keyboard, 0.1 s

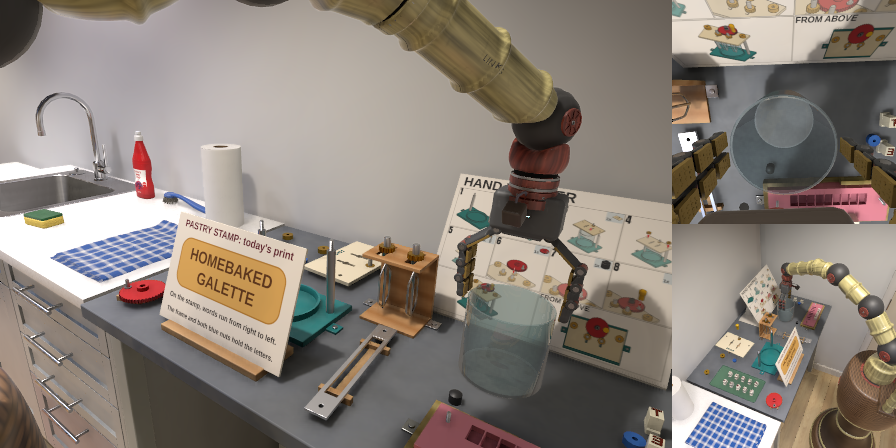R 276 325 580, -1 100 -1, 82 0 -57, 132. Base. Camera 448, 1 33 95, 100 -3 0

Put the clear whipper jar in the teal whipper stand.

> f5 s1 x14
